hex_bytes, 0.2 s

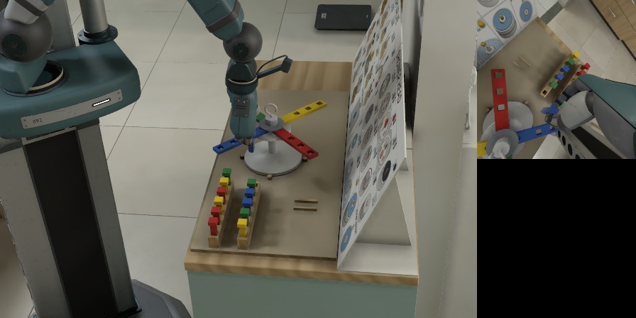R -31 903 1332, 7 80 59, -23 59 -77, 5, tips 15 33 124, 16 60 125, 7 44 63. Base. Camera 1061, -4 59 81, 100 6 0

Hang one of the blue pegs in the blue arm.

7BF7457F47949C3BADFFF800800800800800800800800800800800800
